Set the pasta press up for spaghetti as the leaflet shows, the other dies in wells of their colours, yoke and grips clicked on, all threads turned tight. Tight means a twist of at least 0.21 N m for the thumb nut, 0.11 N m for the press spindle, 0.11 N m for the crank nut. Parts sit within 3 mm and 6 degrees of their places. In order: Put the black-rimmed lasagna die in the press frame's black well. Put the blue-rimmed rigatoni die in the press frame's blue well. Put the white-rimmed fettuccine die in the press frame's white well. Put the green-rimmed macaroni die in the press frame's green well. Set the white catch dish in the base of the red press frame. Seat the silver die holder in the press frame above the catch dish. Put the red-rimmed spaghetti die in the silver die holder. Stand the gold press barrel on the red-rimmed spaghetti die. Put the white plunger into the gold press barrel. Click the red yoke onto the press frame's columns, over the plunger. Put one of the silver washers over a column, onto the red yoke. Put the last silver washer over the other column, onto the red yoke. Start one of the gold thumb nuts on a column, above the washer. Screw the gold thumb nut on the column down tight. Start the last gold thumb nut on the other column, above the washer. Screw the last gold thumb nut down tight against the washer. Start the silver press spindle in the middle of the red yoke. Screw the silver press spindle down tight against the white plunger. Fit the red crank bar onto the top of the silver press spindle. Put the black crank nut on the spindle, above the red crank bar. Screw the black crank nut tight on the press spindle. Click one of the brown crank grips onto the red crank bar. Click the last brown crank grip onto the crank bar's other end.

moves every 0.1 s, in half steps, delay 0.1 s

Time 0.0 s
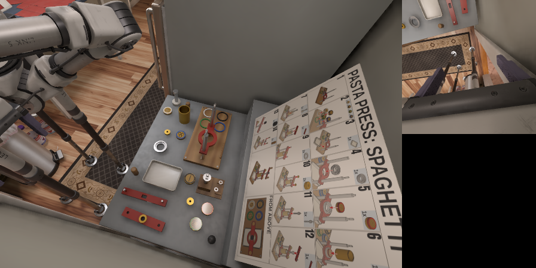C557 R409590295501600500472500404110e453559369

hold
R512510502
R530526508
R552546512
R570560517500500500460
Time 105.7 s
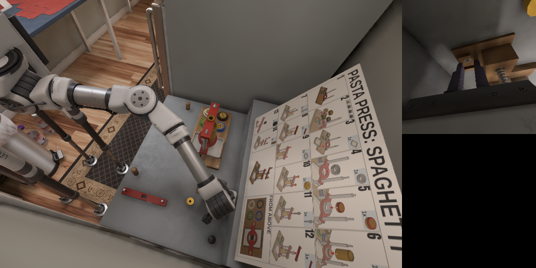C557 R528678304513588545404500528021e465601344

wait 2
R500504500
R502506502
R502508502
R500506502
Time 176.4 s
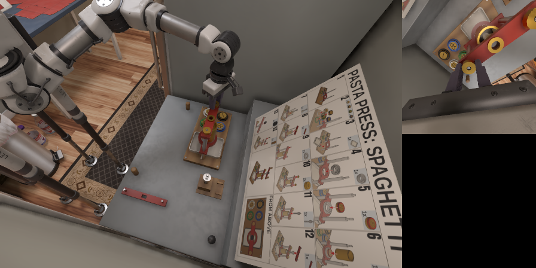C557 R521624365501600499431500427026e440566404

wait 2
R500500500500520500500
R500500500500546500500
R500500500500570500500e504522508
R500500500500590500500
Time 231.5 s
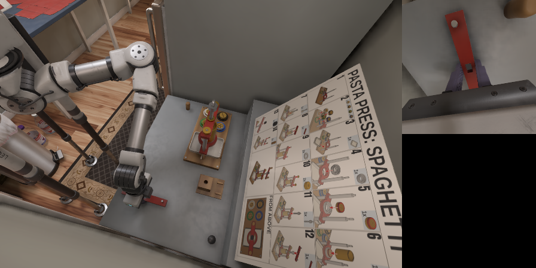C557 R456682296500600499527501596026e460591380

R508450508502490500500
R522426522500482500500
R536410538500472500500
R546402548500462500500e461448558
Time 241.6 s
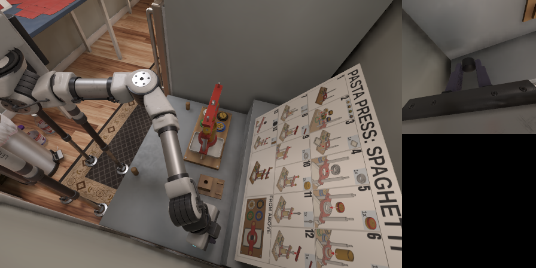C557 R520659262541590483537500593027e465596355

R499388564500452500500
R499394572502448500500
R499398578502444502500
R497398580500442502500
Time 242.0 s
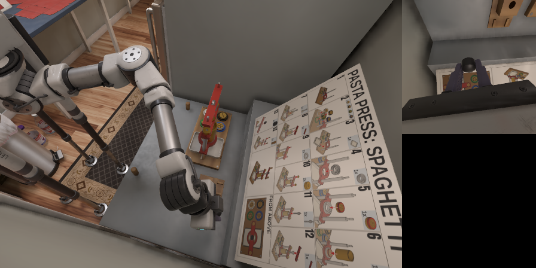C557 R520635276544590499501500600027e462582360

R497398582500442500500
R495400584502442500500
R495406590502442500500
R493414596500442500500
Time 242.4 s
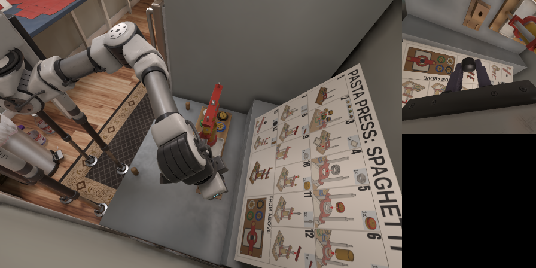C557 R519614294540590517459500591027e458569365

R491424606500444500500
R491434612502446500500
R491446618502448500500
R491460622500452502500
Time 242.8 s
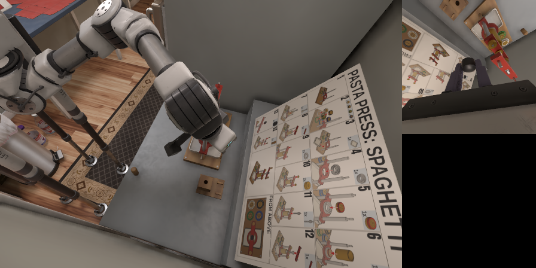C557 R517598317530590532426501568027e452559372

R491474620500458502500
R491488610500464500500
R493510580502474500500
R496526546500484500500
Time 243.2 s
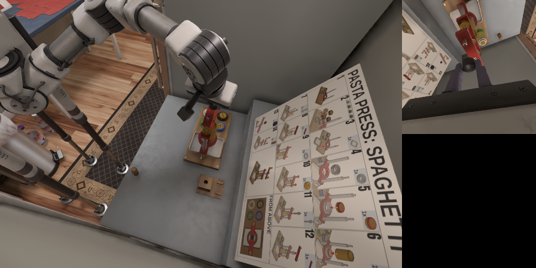C557 R515594341519590539410501543027e445555384

R498522520500492500500
hold
hold
hold
R506504512
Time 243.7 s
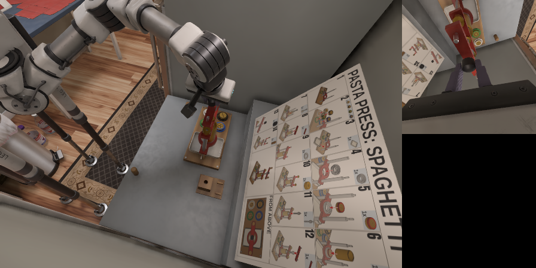C557 R514597345517590540408500538027e444556388

R510506524
R510506528
R508506522
R506506514
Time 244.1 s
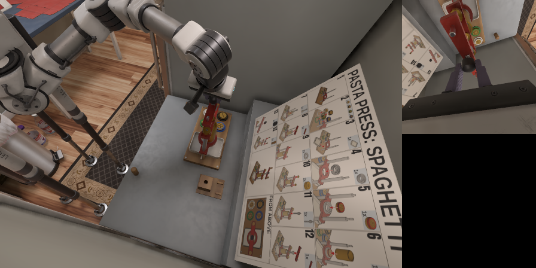C557 R516598349517590540408500538027e444557390

R504506508
R502510502
R500512500
R500514500
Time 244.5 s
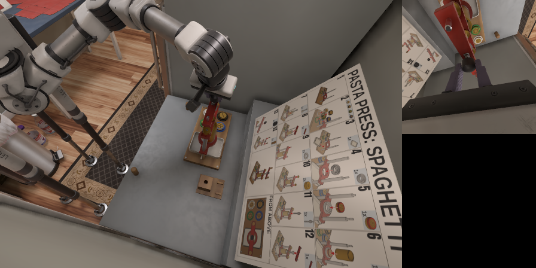C557 R517600351517590540408500538027e444558391

R500512500
hold
R500504500
hold
hold
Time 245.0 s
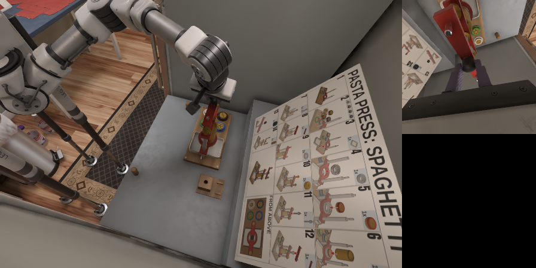C557 R517602351517590540408500538027e444559391

R500504500500520500500
R502504498500542500500e484508534
R502504498500560500500e486532552
R502504498498570500500
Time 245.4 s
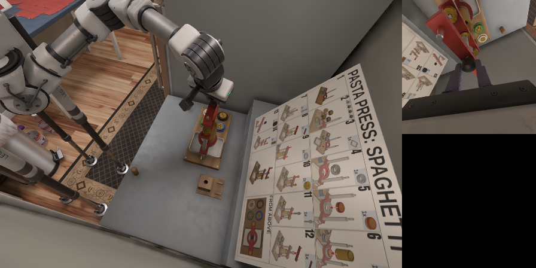C557 R517602351525590537417500556027e442559394

R502504498498576500500
R502504496500578500500
R502506496498578500500e473540556
R500506496498576500500
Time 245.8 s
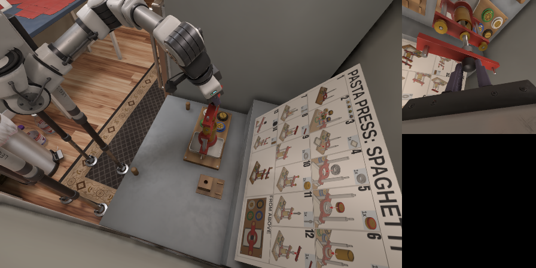C557 R518602351541589518460500592027e437565407

R500506496500576500500
R500506496498578500500
R500506496498578500500
R500506496500574500510
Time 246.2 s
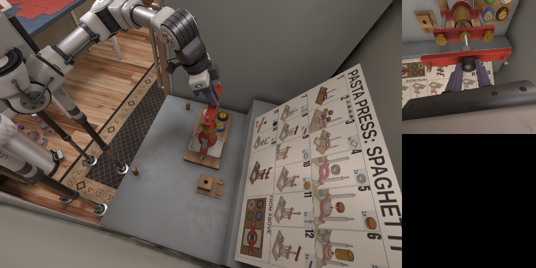C557 R518601351545589493516500599027e432574416

R498506496500560500500
R498506498500540502500
R500508498502502506500
R500506500504466510500
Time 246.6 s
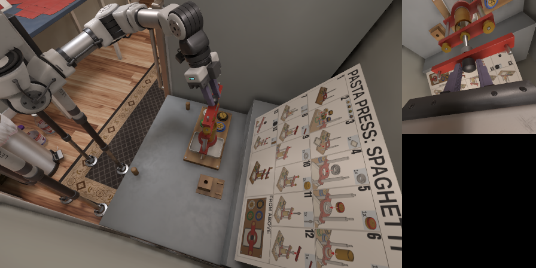C557 R517602350539589478550500587036e431582420

R500500502506442516500
R500498504504428520500e526456458
R500500502502422520500
R498502502500420520500
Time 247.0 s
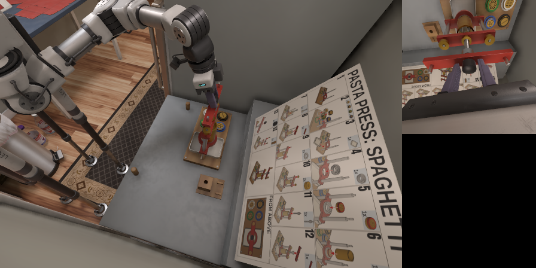C557 R517602350533594497507501600037e435574413

R498500502496420522500
R498500500494420520500
R498500500490422518500
R498500500488422516500
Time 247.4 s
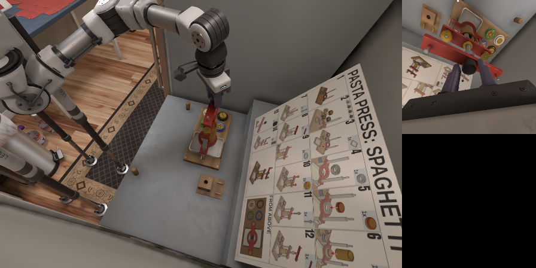C557 R517603350515599508449501586037e441568404

R498500500486422516500
R498500498484422512500
R500502500488420506500
R500500502492420502500
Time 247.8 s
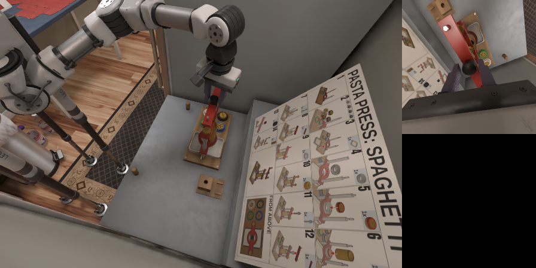C557 R517603350502600501409501542037e444567399

R500500500496422502500
R500500500500424500479
R500500500500438500500
R500500500500458500500
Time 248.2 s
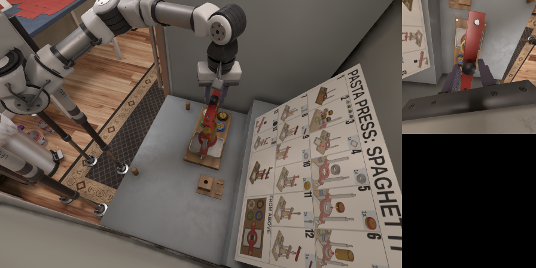C557 R517603350501600499401501486037e443565399

R500500500500478500500
hold
hold
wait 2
R500500500500522500500
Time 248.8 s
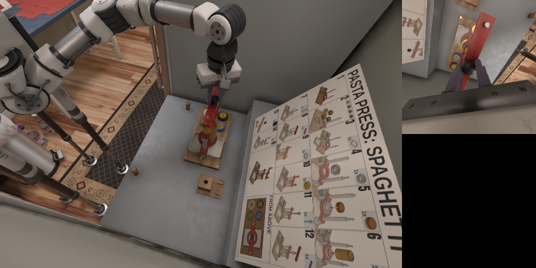C557 R517603350501600499404501472027e442564399

R500500500500546500500
R500500500500570500500
R500500498500590500500
R500500498500606500500
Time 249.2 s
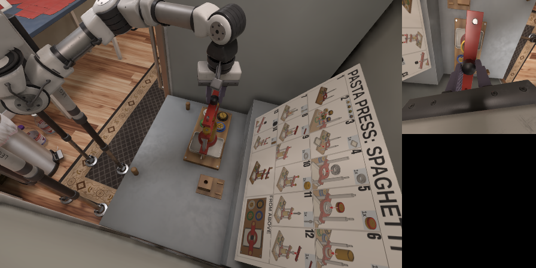C557 R517603351501600499400501503027e443565399

R500500498500614500500
R500500498500616500500
R500500498500616500500
R500500498500616500500
